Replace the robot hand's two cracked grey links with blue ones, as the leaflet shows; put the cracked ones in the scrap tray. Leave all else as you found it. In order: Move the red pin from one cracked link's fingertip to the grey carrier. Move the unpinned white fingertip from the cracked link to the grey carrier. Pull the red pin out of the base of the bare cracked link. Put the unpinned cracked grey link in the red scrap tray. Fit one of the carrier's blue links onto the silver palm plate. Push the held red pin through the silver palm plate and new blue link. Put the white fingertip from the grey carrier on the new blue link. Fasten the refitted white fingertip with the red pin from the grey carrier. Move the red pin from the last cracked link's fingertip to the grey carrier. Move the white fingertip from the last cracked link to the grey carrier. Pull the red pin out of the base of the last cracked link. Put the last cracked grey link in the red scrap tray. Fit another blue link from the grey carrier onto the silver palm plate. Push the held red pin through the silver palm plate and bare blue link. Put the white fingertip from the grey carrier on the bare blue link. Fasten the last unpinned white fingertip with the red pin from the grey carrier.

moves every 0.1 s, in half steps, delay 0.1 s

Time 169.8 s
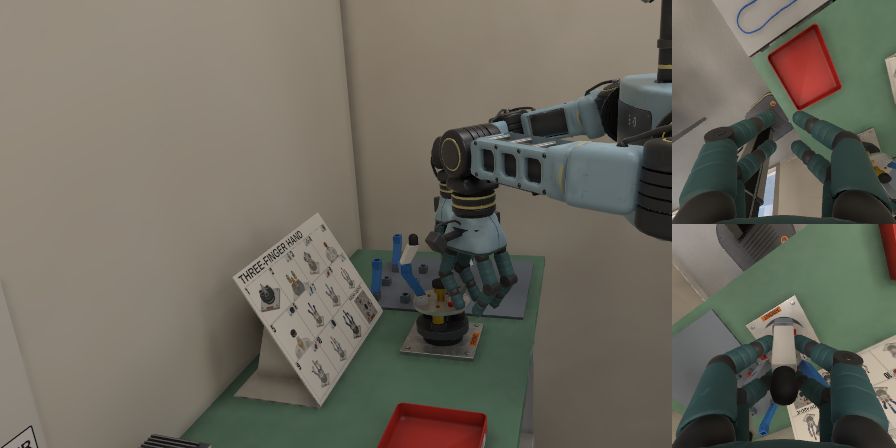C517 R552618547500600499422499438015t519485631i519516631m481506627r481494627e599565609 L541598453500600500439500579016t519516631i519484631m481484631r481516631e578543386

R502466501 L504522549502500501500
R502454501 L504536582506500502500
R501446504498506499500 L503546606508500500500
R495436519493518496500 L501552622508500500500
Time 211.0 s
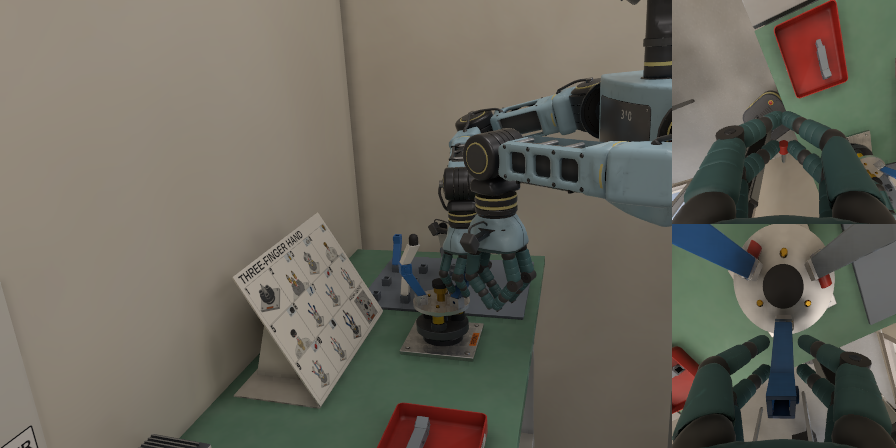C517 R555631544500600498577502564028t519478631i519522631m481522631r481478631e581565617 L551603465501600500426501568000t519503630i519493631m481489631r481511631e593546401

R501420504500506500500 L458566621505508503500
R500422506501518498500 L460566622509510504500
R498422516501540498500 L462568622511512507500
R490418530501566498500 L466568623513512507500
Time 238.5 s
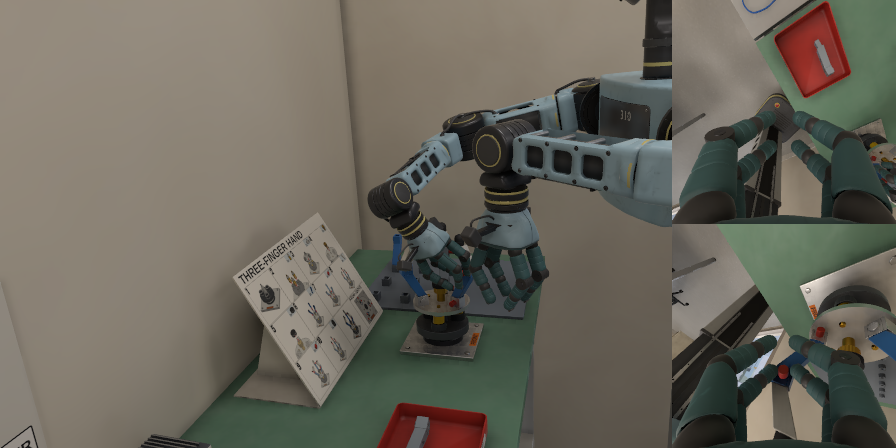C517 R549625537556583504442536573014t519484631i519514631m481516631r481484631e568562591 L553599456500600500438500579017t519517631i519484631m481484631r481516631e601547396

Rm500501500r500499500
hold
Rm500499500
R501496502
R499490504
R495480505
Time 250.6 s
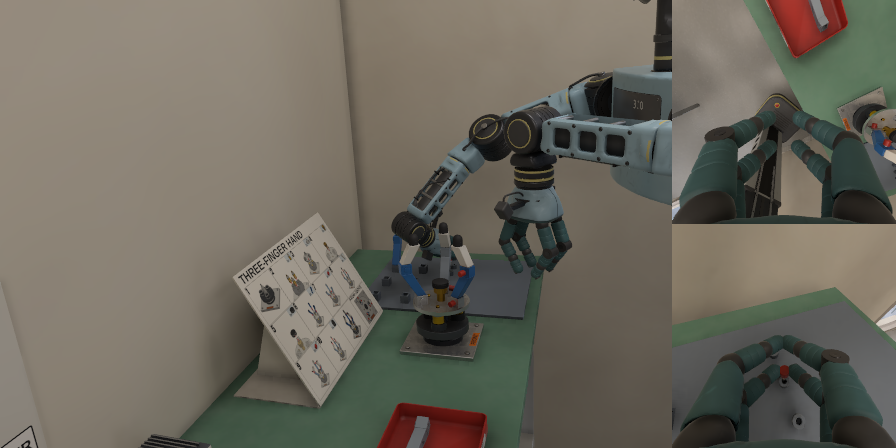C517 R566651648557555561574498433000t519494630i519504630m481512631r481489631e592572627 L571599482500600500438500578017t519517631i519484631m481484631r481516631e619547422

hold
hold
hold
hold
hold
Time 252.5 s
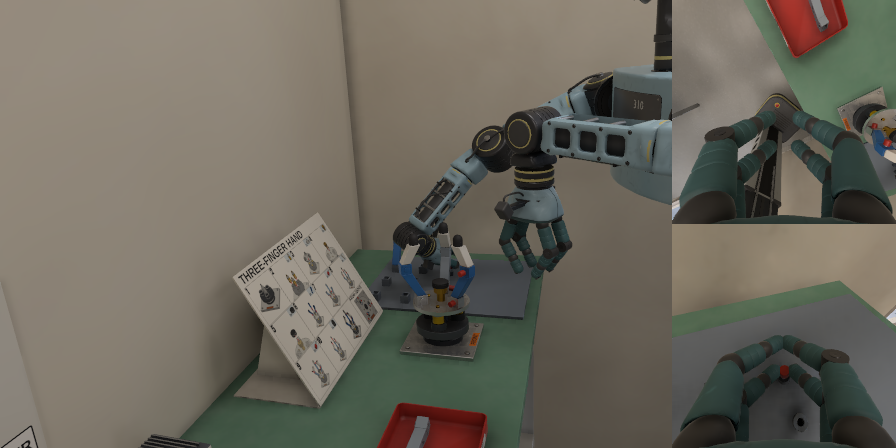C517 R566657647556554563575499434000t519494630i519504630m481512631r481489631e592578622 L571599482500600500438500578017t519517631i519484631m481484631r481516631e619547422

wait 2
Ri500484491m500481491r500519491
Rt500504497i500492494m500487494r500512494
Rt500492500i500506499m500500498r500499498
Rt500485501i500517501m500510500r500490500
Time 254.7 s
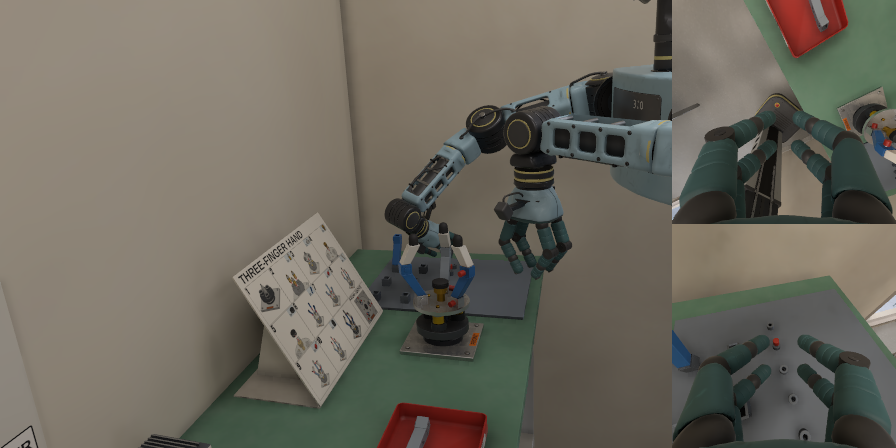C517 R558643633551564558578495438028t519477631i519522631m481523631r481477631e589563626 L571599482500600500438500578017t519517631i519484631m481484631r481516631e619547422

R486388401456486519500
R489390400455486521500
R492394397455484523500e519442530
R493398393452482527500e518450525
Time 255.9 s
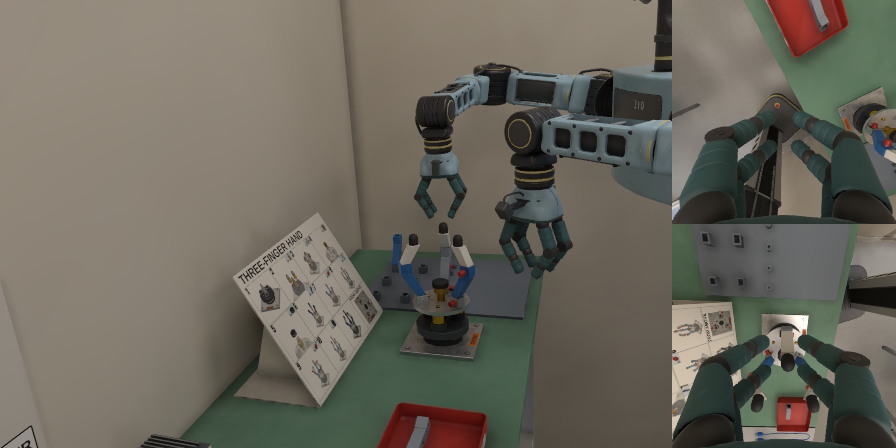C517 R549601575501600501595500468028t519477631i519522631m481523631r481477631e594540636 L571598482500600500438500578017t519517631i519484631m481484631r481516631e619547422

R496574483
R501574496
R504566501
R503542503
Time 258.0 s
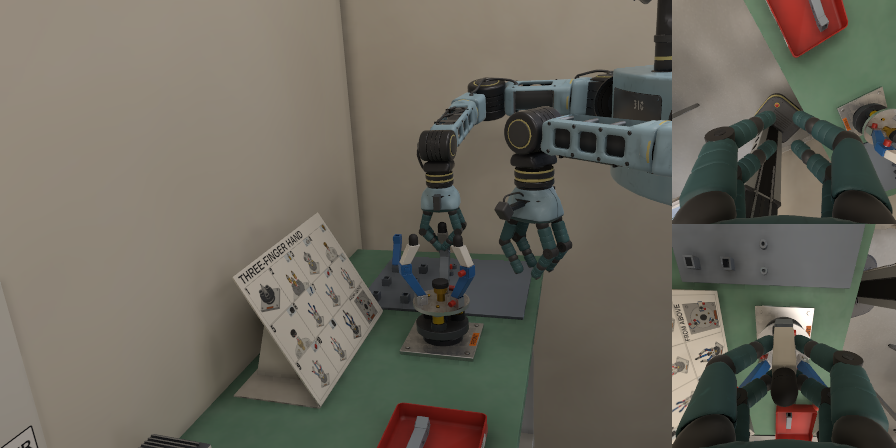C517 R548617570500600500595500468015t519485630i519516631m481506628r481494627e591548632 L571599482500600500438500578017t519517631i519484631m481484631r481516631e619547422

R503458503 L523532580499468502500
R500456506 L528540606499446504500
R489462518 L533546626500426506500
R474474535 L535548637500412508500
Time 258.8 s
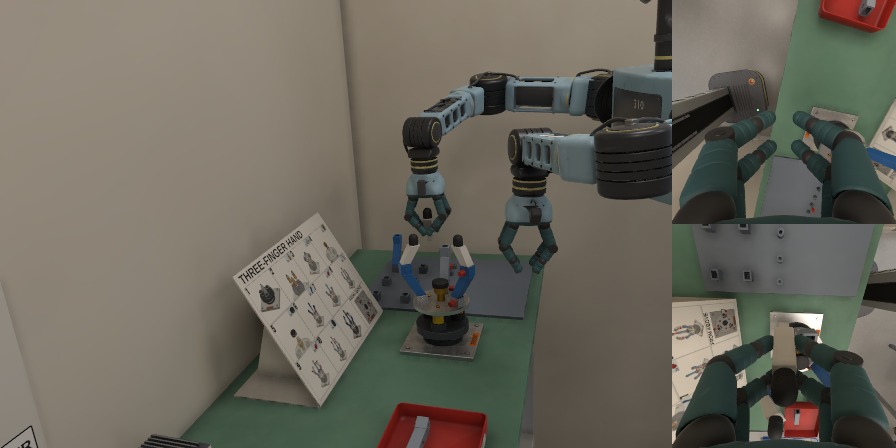C517 R540612580500600500595500467015t519485630i519516631m481506628r481494627e592545635 L579613521494600496400494508017t519517631i519484631m481484631r481516631e593550445

R454598581 L501546649504384516500
R460606576 L485548645506384516500
R465610571500502500500e495552486 L463554633508388519500
R468610566e491552477 L442562619510396519500
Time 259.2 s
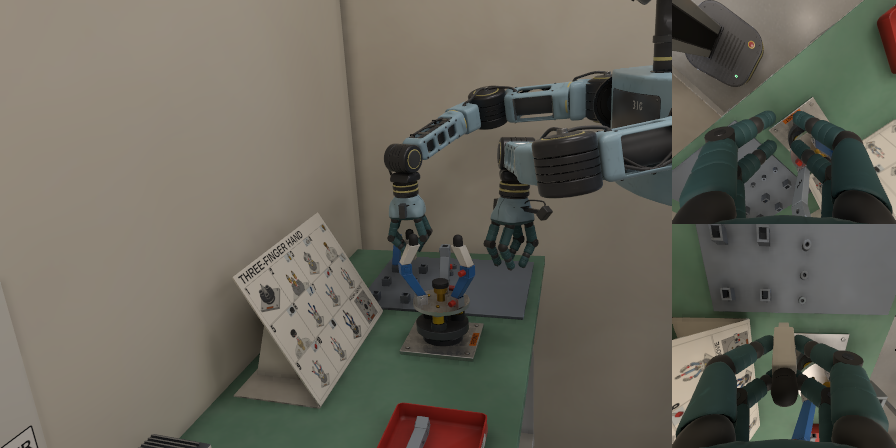C517 R532630594502600499594498467015t519485630i519516631m481506628r481494627e593553636 L578622547490599491420486442017t519517631i519484631m481484631r481516631e582556473

R473604555500500500500 L426572592510414517500
R481592543 L417578565509434513500
R490574524 L424570536508458510500
R497556510 L440556515506478508500
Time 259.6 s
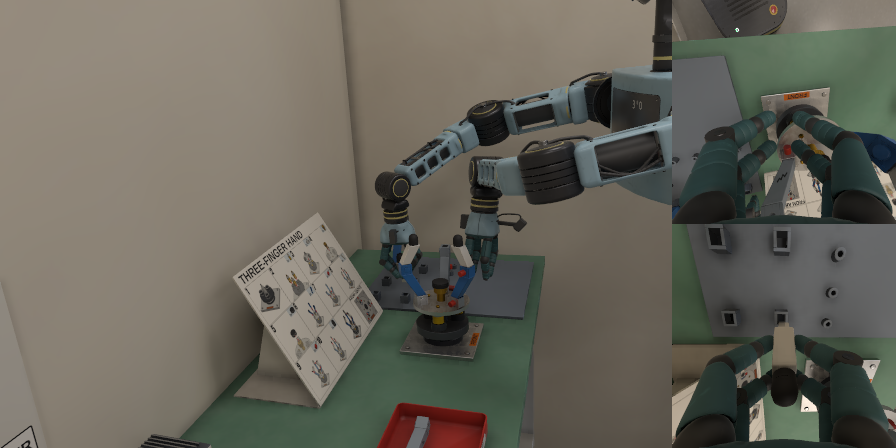C517 R527647604503600498594497467015t519485630i519516631m481506628r481494627e591562632 L565635564487598488459484410017t519517631i519484631m481484631r481516631e583564494

R502534501 L466534504
hold
L497504497501498502500
hold
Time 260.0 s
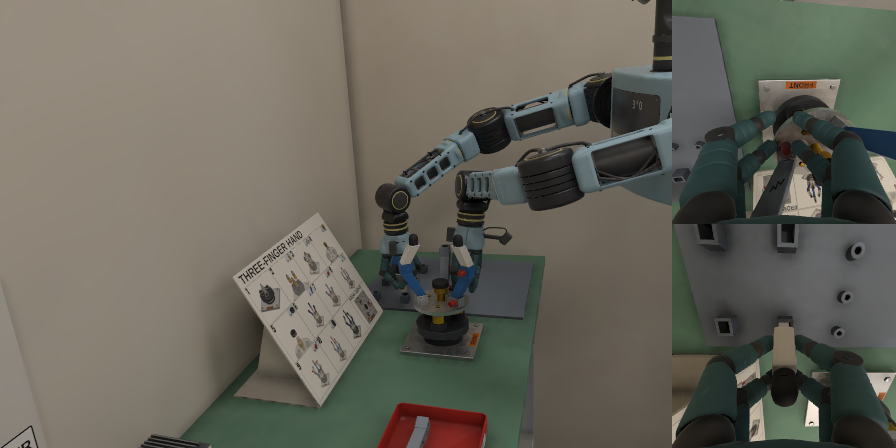C517 R526653604502600499594497467015t519485630i519516631m481506628r481494627e591567629 L559641565486598489465485408017t519517631i519484631m481484631r481516631e585568499

hold
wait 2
L501498496
R503496495 L502498494
hold
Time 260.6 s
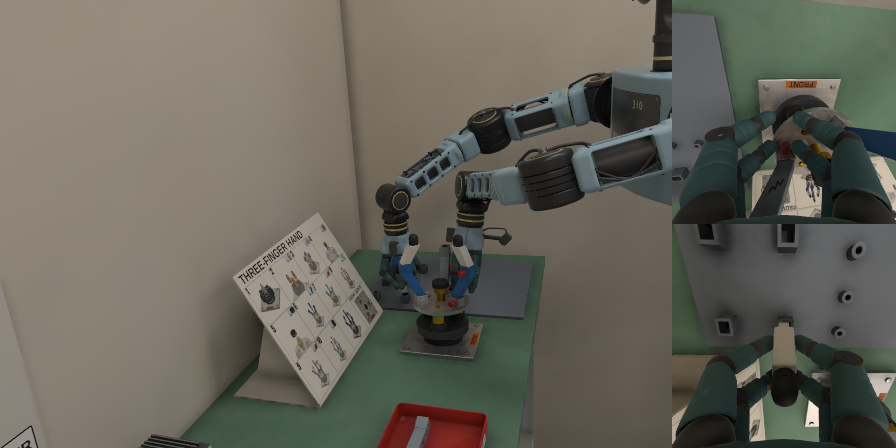C517 R526653604502600499594498467015t519485630i519516631m481506628r481494627e591567629 L558641565485598489466485407017t519517631i519484631m481484631r481516631e585568498

hold
hold
R505504497502502501500 L494506498
R505510497502504501500 L488512499499500502500
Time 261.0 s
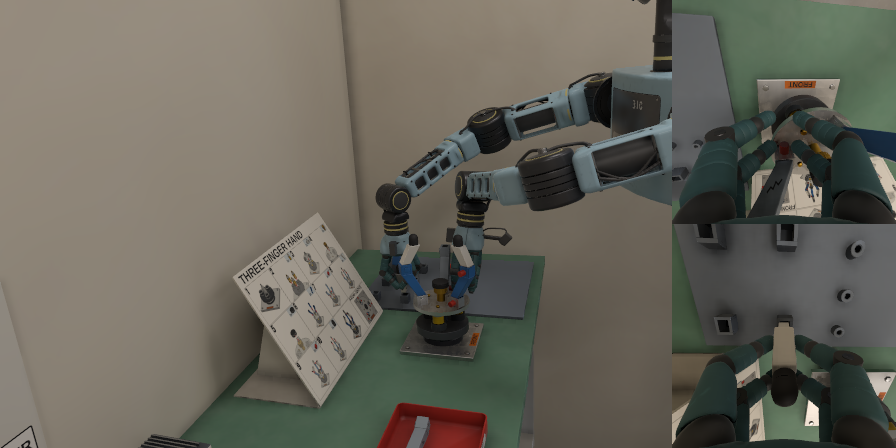C517 R526653604502600499594498467015t519485630i519516631m481506628r481494627e591567629 L558641565485598489466485407017t519517631i519484631m481484631r481516631e585568498

R505514497 L490510499
R505514497499502502500
hold
hold
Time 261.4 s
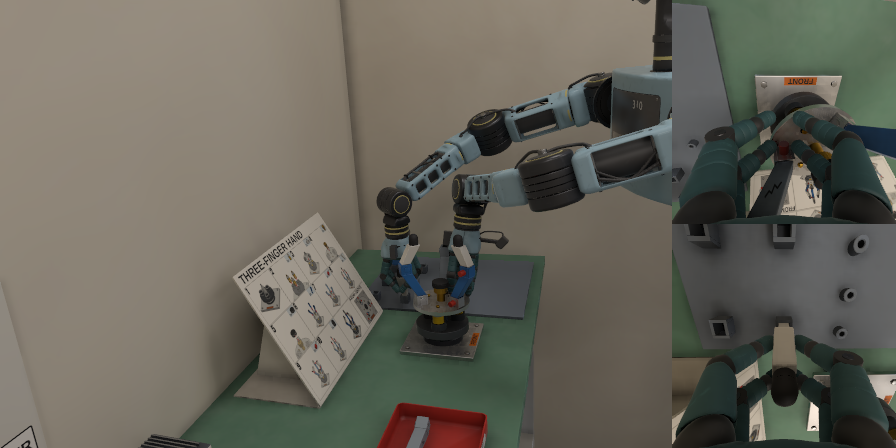C517 R527656604502600499594498465015t519485630i519516631m481506628r481494627e591568628 L557642565485598489466484407017t519517631i519484631m481484631r481516631e585568499

hold
hold
R502506499 Lt500496501i500505500m500504501r500494500
R502514499
R502520499 Lt500495500i500505500m500502500r500494500
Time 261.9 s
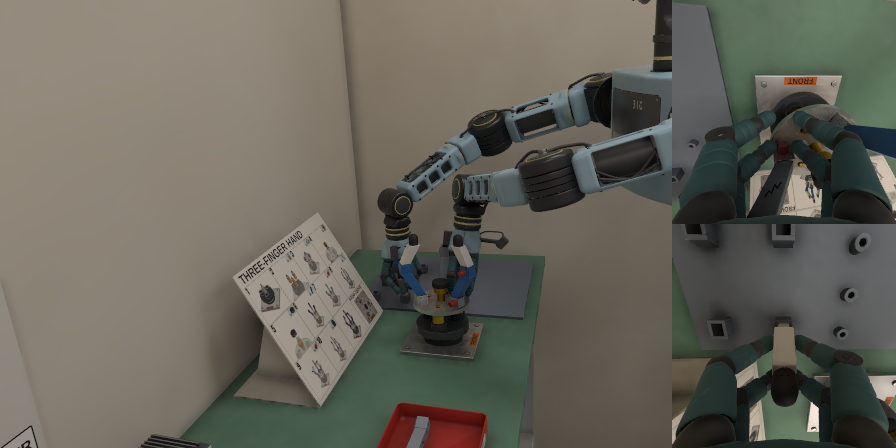C517 R527656604501600499594499465015t519485630i519516631m481506628r481494627e591568628 L557642565484598489466484407017t519517631i519484631m481484631r481516631e585568499

R502520499 Lt500494500i500505500m500499500r500494500
Lt500494499i500505500m500499499r500499499
R502506499 Lt500494500i500505500
Lt500495500i500505500r500500499
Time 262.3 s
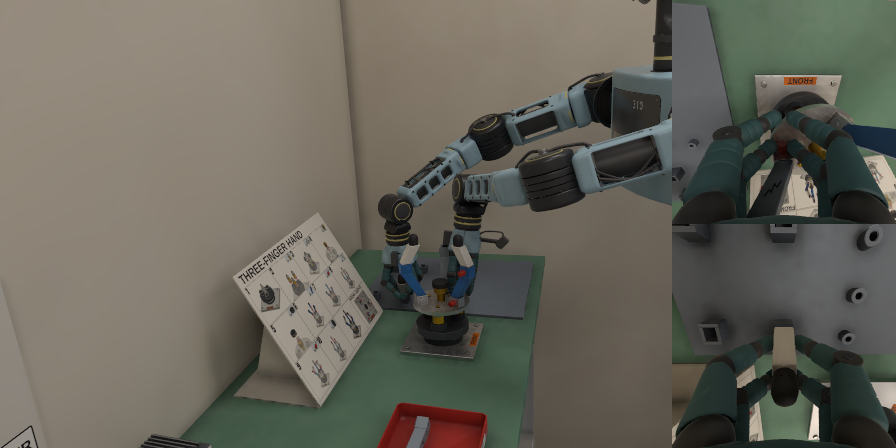C517 R527660604501600499594498465015t519485630i519516631m481506628r481494627e591571627 L556642565484598489466484407002t519509631i519491631m481484632r481511632e585568499

Lt500498499i500504498m500507498r500492498
Lt500494496i500511494m500514495r500485494
Lt500490493i500517489m500521491r500479490
Lt500489494i500517490r500479489
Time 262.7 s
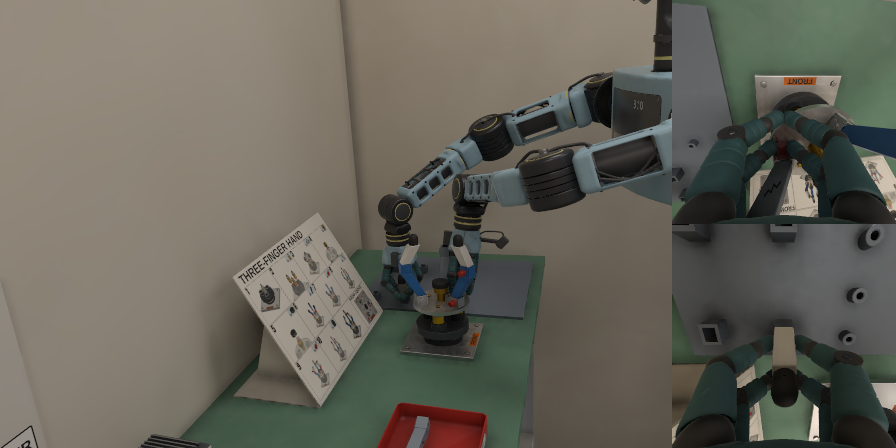C517 R527660604501600499594499465015t519485630i519516631m481506628r481494627e591571626 L557642565484598489466484407000t519506631i519493631m481485631r481510631e585568499

Lt500490495i500516491
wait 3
Rt500506498i500489496m500495498r500505498
Rt500501500i500501500m500501500r500501500
Rt500498500i500502500m500502500r500498500
Rt500496500i500504500m500504500r500496500
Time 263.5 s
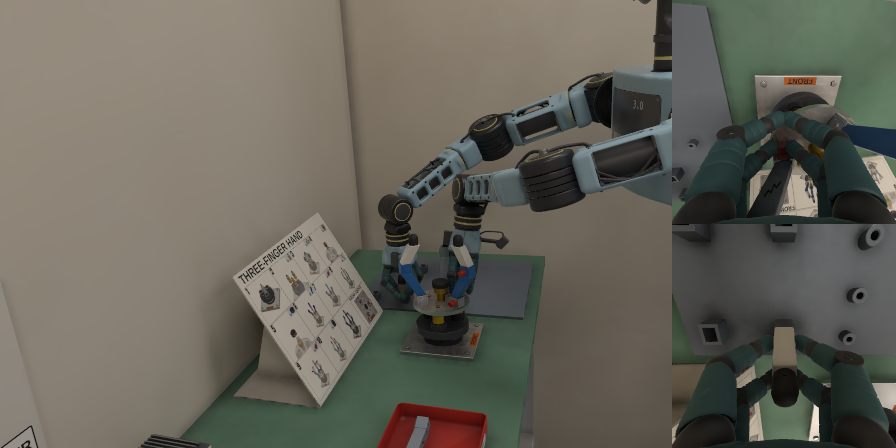C517 R527660604501600499594499465017t519484630i519517631m481507628r481494628e591571626 L557642565484598489466484407000t519505630i519495630m481487631r481509631e585568499

Rt500493500i500505500m500509501r500490501
Rt500493500i500505500m500511502r500488502
Rt500497500i500503500m500511502r500489502
Rt500500501m500508502r500492502
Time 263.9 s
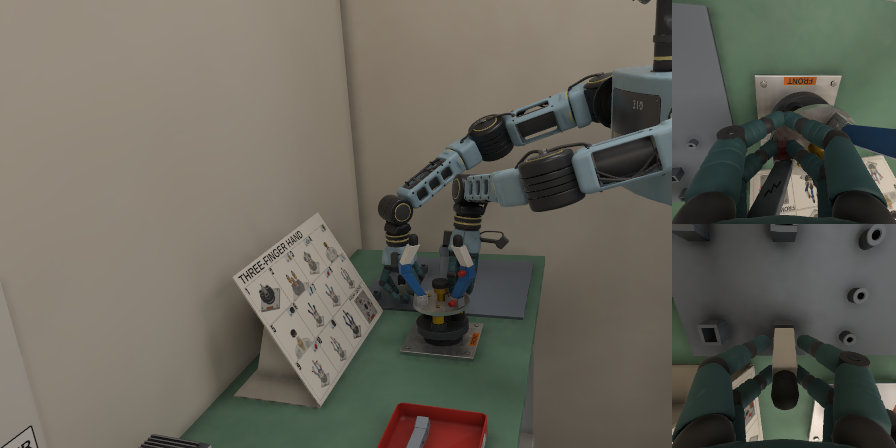C517 R527661604501600499594499465029t519477630i519522631m481516629r481484629e591571626 L557642565484598489466484407000t519505630i519495630m481487631r481509631e585568499

hold
R502496499
R502492499 L512500495
R502482499 L526500488
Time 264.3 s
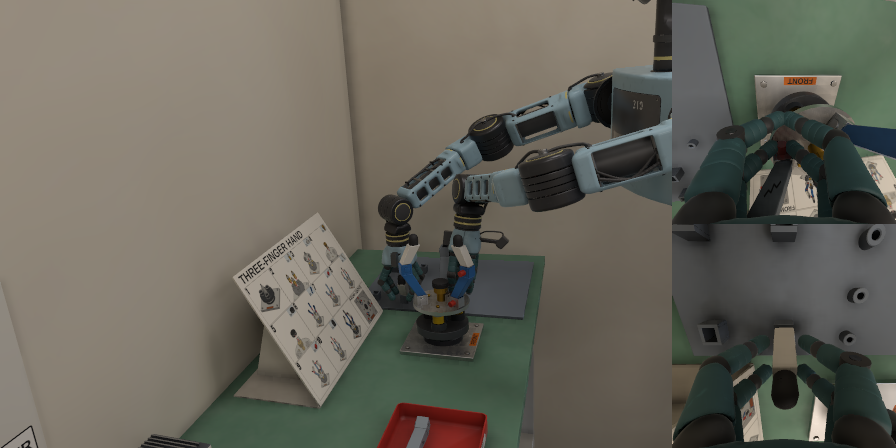C517 R527660604501600499594499465029t519478631i519523631m481522631r481479631e591571626 L557642565484598489466484407000t519505630i519495630m481487631r481509631e585568499

R502464499m500501500 L542500482
R504444499e495466517 L551498478
R505436497500502500500 L558494461499500498500
R505442497500506500500 L564488436498504493500
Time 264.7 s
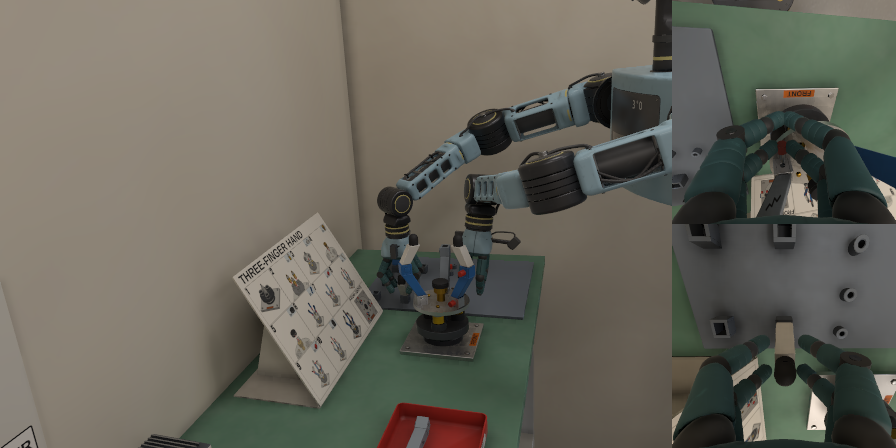C517 R527655604501600499594499465029t519478631i519523631m481522631r481478631e591568629 L562642563484598489466484407000t519505630i519495630m481486631r481509631e584568495

R505448495500520500500 L563480407497506489500
R508450492502538501500 L553472382495508486500
R512438485501560502500 L541462368494508484500
R518424478501582504500 L528456359494508484500
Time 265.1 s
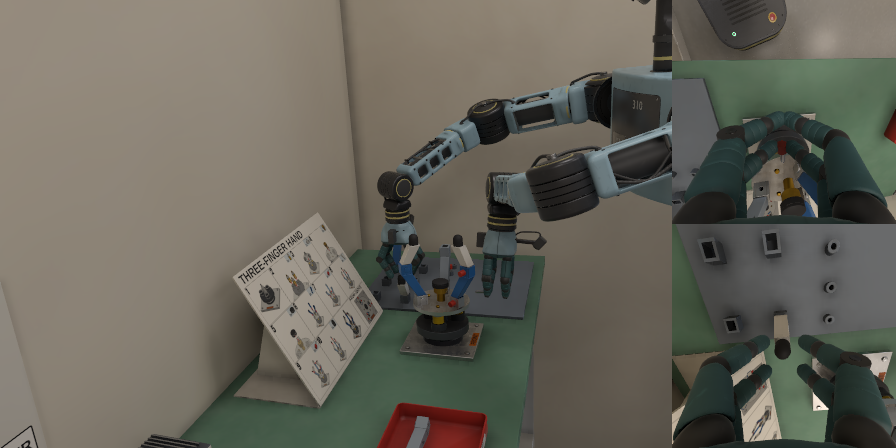C517 R527645603500600500587500451029t519478631i519523631m481523631r481478631e592562633 L573639546489599488462485409000t519505630i519495630m481486631r481509631e583567481

R522412471500598508500e509452527 L518452358495506486500e525460370
R527408468500610508500e510450523 L510450358497504487500e539454367
R530410464498614508500e508452519 L501446360501502490500
R531416461496616507500e508458510 L497444361503500490500
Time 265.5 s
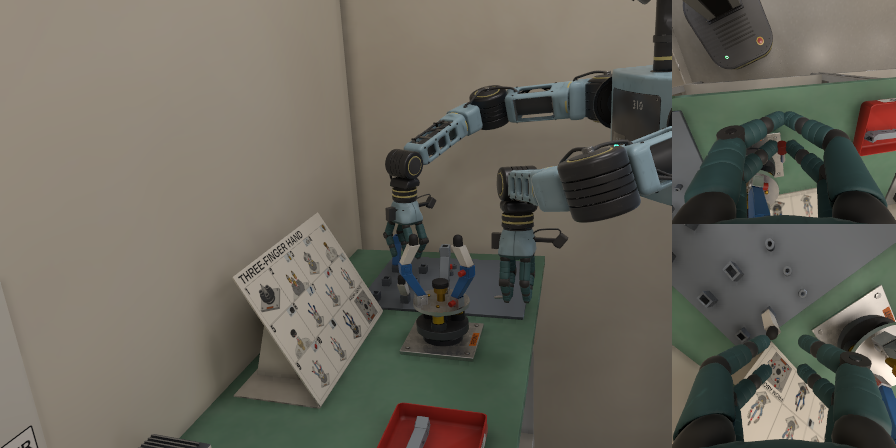C517 R530632599496600501552503415029t519478631i519523631m481523631r481478631e594554639 L576631525495599487457486411000t519505630i519495630m481486631r481509631e587560457

R532424457494616507500e505462505 L493442362504498493500
R532432455492616506500 L490440363505494495500
R533440453491616504500 L488436363507492496500
R533448453489616501500 L486434364509492498500
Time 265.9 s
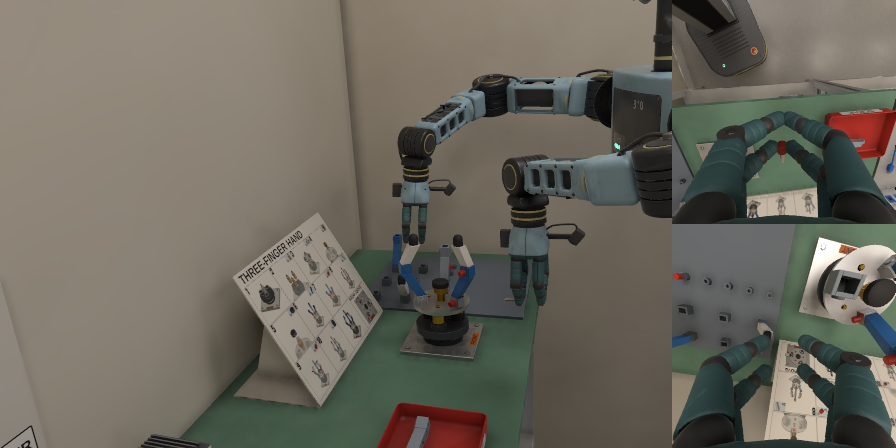C517 R536617591491600503476501403029t519478631i519523631m481523631r481478631e596547641 L575620498499600491458492410000t519505630i519495630m481486631r481509631e601553435

R532458450489616501500e490482483 L483434365509492498500
R534470449488616499500e489484480 L483434365508492500500
R534482447488616497500e487490478 L484434370506494500500
R533496445489616495500e486496476 L487434375506494500500
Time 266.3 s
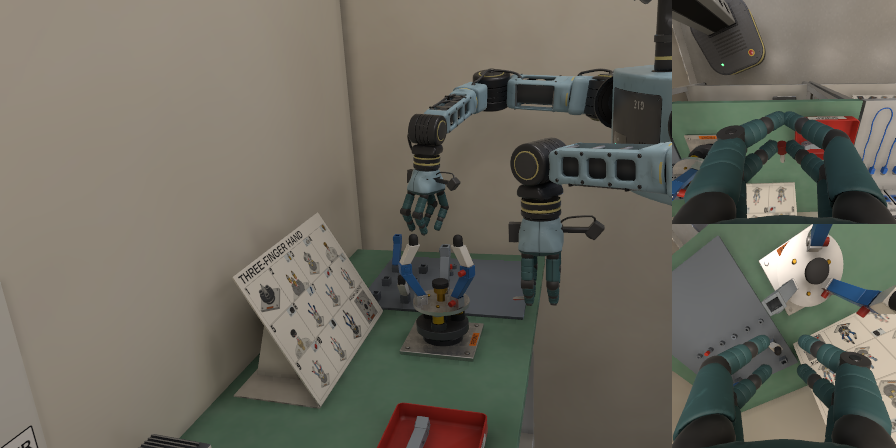C517 R541610582492600502418495442029t519478631i519523631m481523631r481478631e595543639 L572609474500600498463498407000t519505630i519495630m481486631r481509631e622550421

R533510446489612493500e482506473 L491442392
R530524450492608492500e482512473 L494456418
R525530461494592492500e486510476 L497472448
R517532473495572495500 L499484473
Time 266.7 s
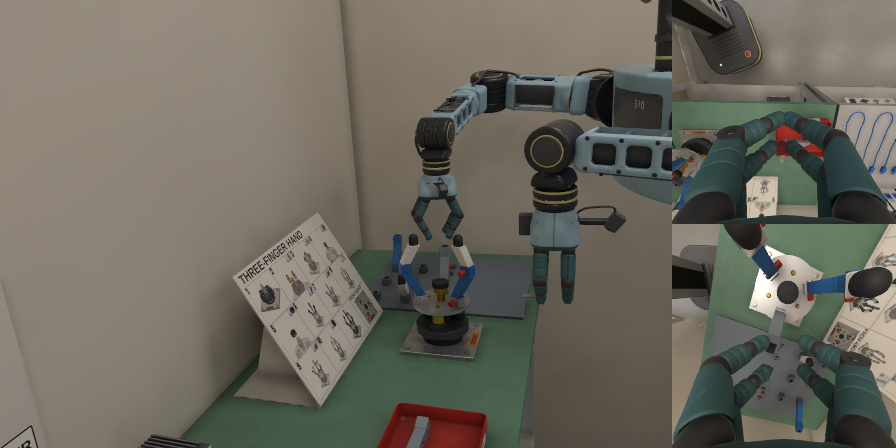C517 R547612572498600500400498506029t519478631i519523631m481523631r481478631e592543635 L571600456501600501464501407000t519505630i519495630m481486631r481509631e635549416

R512538487497548497500
R507548496
R504556499
R502560501 L501498502
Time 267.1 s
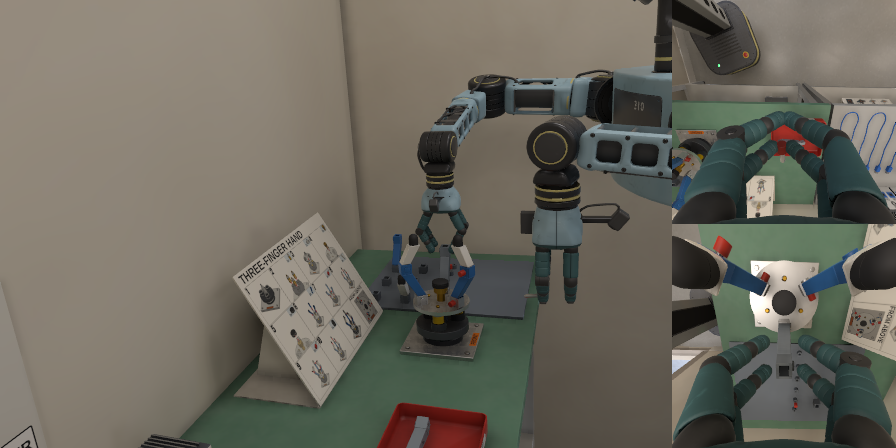C517 R548619569500600499406500533029t519478631i519523631m481523631r481478631e591546632 L570599454501600500464500407000t519505630i519495630m481486631r481509631e637549416

R502550501
R501530502
hold
hold
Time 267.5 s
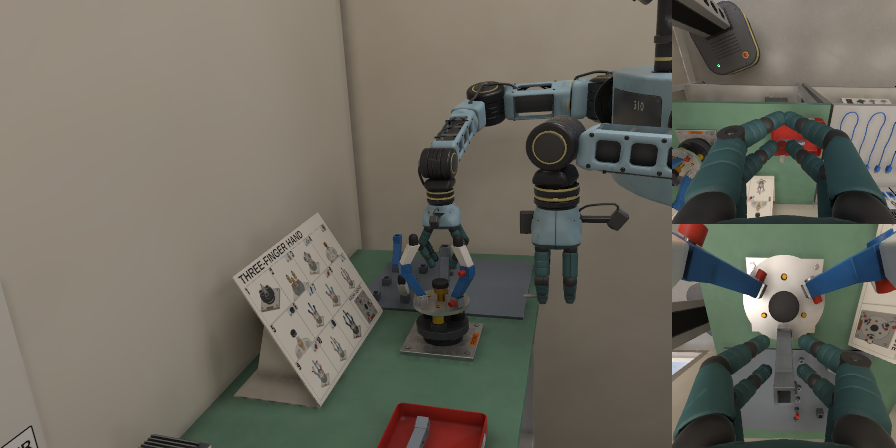C517 R548627569500600499406500533029t519478631i519523631m481523631r481478631e590550631 L570599454501600500464500407000t519505630i519495630m481486631r481509631e637549416

hold
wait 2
R503500505 L503498505
R502500507 L502498507
hold
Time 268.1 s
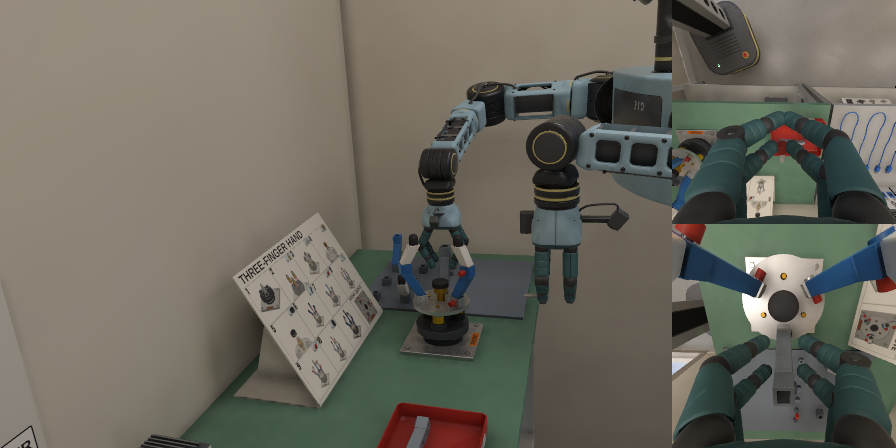C517 R548627570499600499406500533029t519478631i519523631m481523631r481478631e590551631 L570599454501600500464500407000t519505630i519495630m481486631r481509631e637549416

hold
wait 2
Rt500505500i500490500m500490500r500509500
hold
Rt500506500i500495500m500495500r500504500
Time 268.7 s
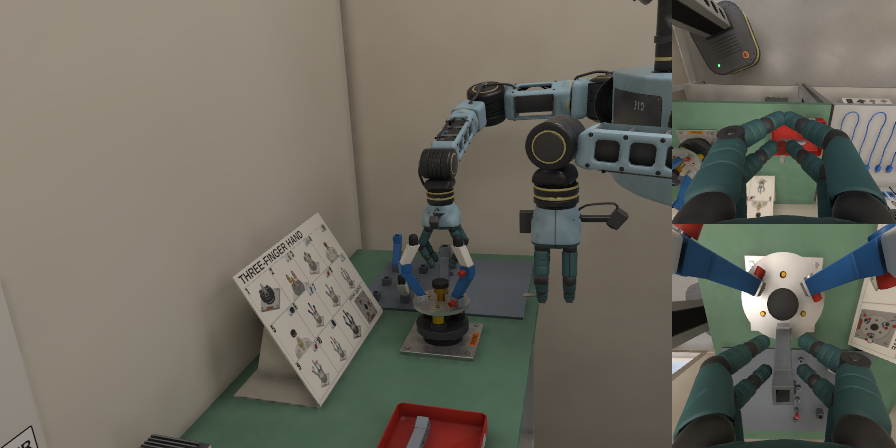C517 R548627570499600499406500533028t519478631i519522631m481522631r481478631e590551631 L570599455501600500464500407000t519505630i519495630m481486631r481509631e636549416

Rt500506500i500496500m500501500r500499500
Rt500502499i500497499m500496499r500504499
Rt500504498i500491497m500489497r500510497
Rt500507496i500486493m500483493r500517493
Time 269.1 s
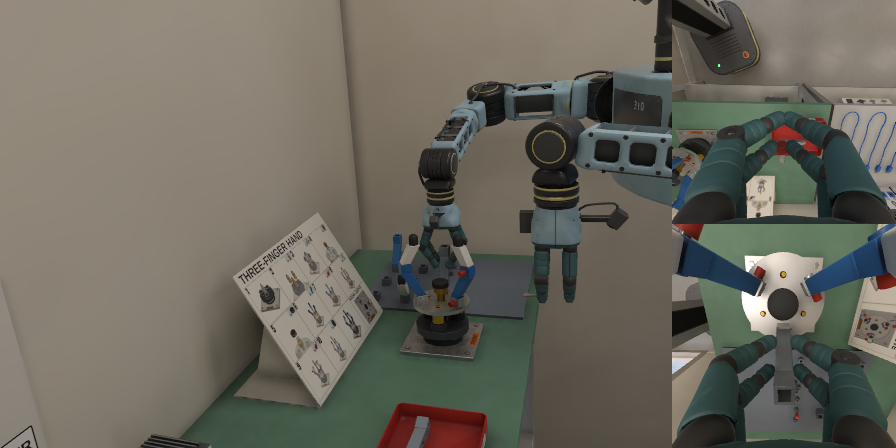C517 R548627570499600499406500533012t519486631i519514631m481517631r481482631e590551631 L570599454501600500464500407000t519505630i519495630m481486631r481509631e636549416

Rt500510495i500484492m500480491r500520491
Rt500507497m500480491
Ri500493497
hold
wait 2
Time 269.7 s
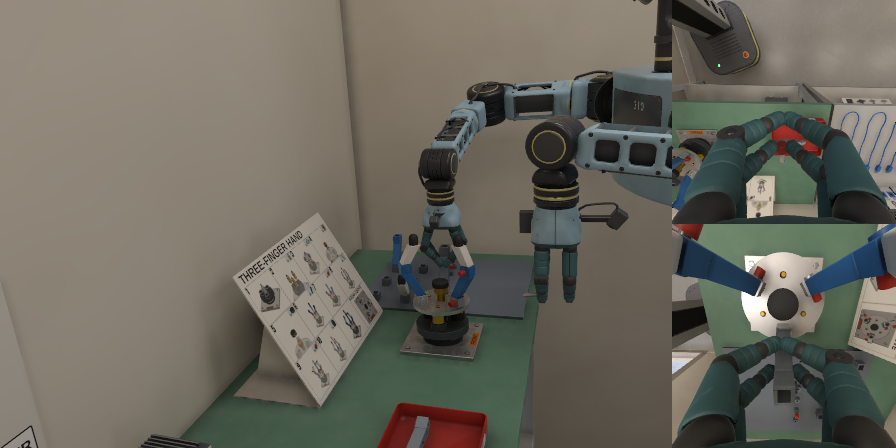C517 R548627570499600499406500533000t519491628i519503627m481515631r481484631e590551631 L570599454501600500464500407000t519505630i519495630m481486631r481509631e636549416

hold
hold
hold
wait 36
R502490501
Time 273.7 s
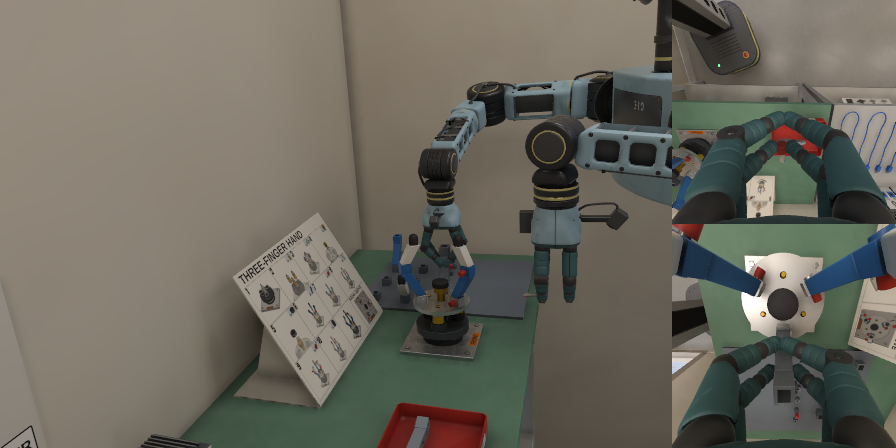C517 R548627570499600499406500533000t519491628i519503627m481515631r481484631e590551631 L570599454501600500464500407000t519505630i519495630m481486631r481509631e636549416

R502474501
R504456501
R504446501
R513434497496500499500e508466510
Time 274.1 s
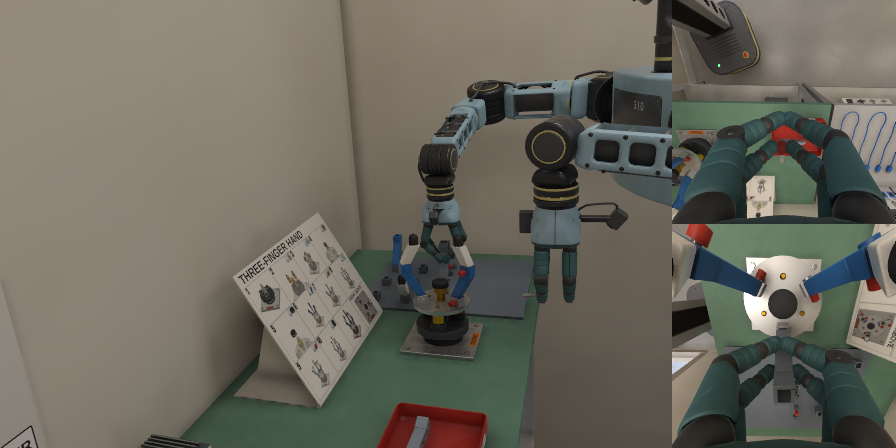C517 R548624570499600499406500533000t519491628i519503627m481515631r481484631e590549632 L570599454501600500464500407000t519505630i519495630m481486631r481509631e636549416

R531418485490498499500
R553408470484494500500
R575406451475488500500
R584414437469486498500
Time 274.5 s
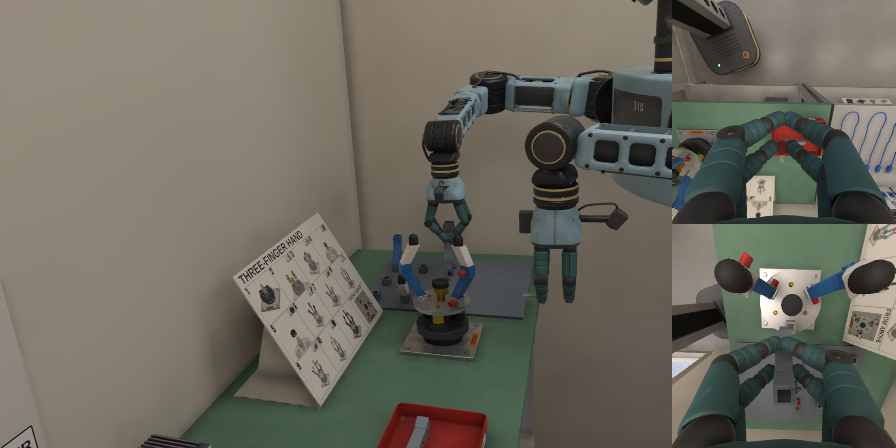C517 R552611567499600494405501532000t519491628i519503627m481515631r481484631e593543635 L570599454501600500464500407000t519505630i519495630m481486631r481509631e636550416

R584430425463486499500
R571454411461488500500
R550482395458492502500e490512489
R520510383464496505500e474522464
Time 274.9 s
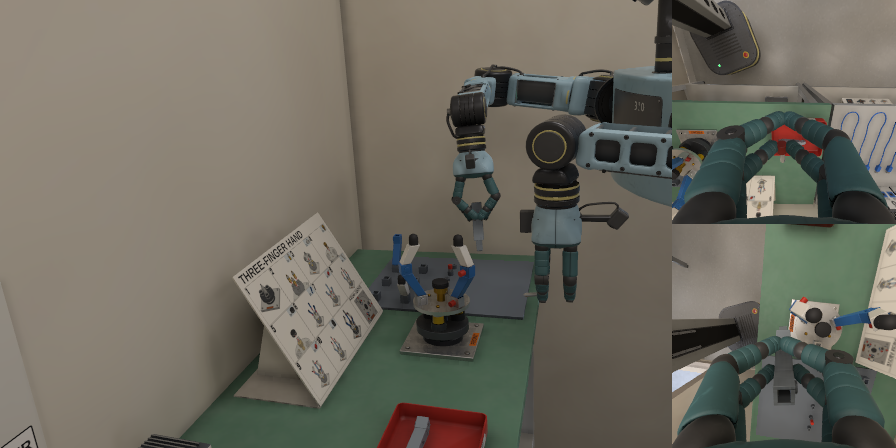C517 R565599556500597477403505524000t519491628i519503627m481515631r481484631e595542639 L570598455501600500464500407000t519505630i519495630m481486631r481509631e636550416

R488540381471500507500e461534436
R460566384481504508500e456542416
R440584396492506508500e457546402
R433592408498508508500e465546396
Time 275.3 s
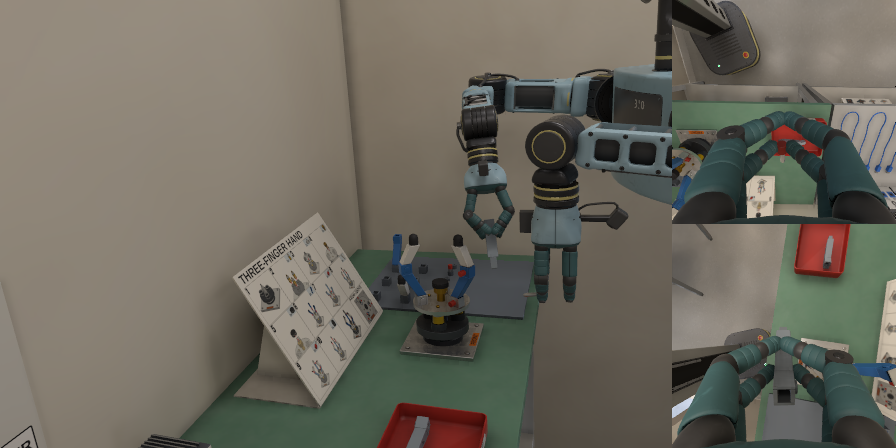C517 R565603533497591458403507521000t519491628i519503627m481515631r481484631e589546629 L570598455501600500464500407000t519505630i519495630m481486631r481509631e636549416

R432596418502508507500
R441590431
R458574448503504505500
R476552467
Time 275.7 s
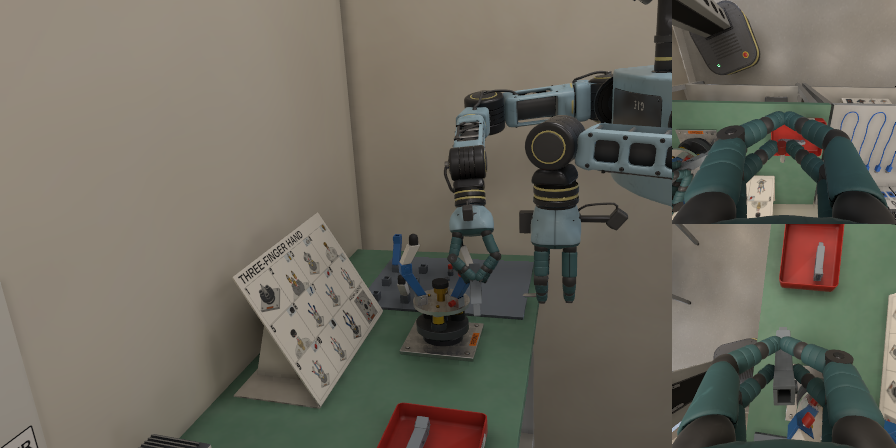C517 R554619518494591459403505525000t519491628i519503627m481515631r481484631e584555611 L570599454501600500464500407000t519505630i519495630m481486631r481509631e636549416

R489526485
R497510495
hold
hold
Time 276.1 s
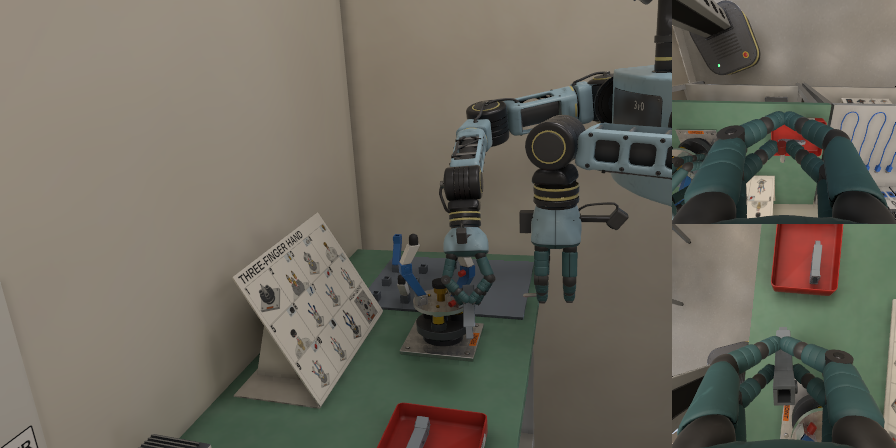C517 R550626513492592460403503526000t519491628i519503627m481515631r481484631e584558604 L570599454501600500464500407000t519505630i519495630m481486631r481509631e636549416

hold
B500502499
B502509495
B504520490
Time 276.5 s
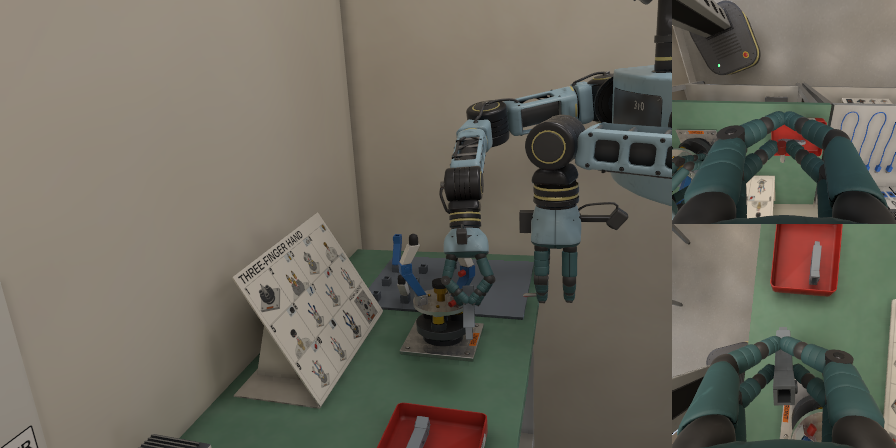C517 R550626513492591460404503526000t519491628i519503627m481515631r481484631e584559604 L570598454501600500464500407000t519505630i519495630m481486631r481509631e636549416

B505531484
B506540480
B508546477
B509550475
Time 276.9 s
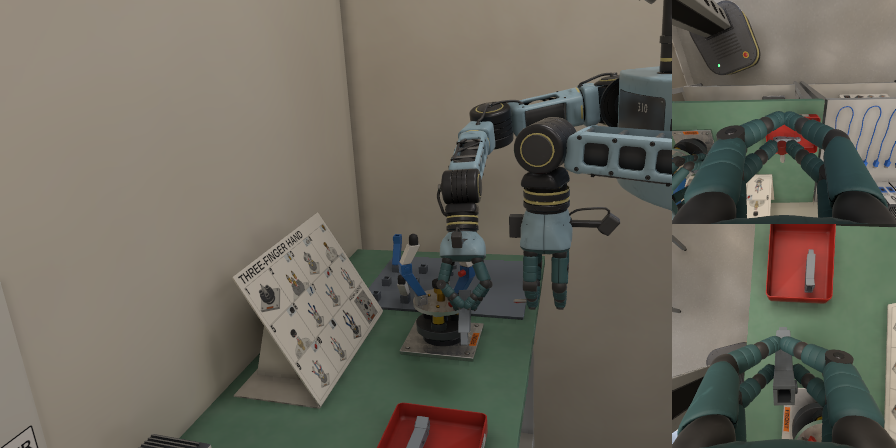C517 R547626508490591460405503530000t519491628i519503627m481515631r481484631e584559595 L565598449501600499461500408000t519505630i519495630m481486631r481509631e628549405

B509551474
B509549474
B509545476
B507539480
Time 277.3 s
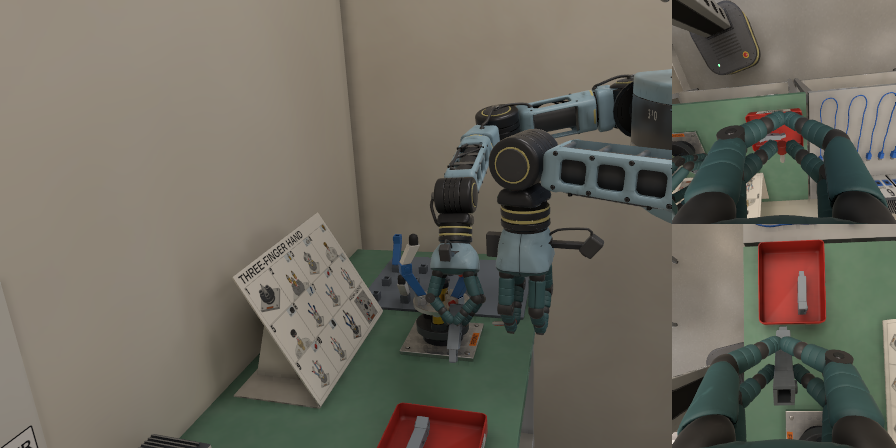C517 R540626494487591462407503537000t519491628i519503627m481515631r481484631e584559580 L553599434501600500454500411000t519505630i519495630m481486631r481509631e612549387

B505531485
B503520490
B502509495
hold
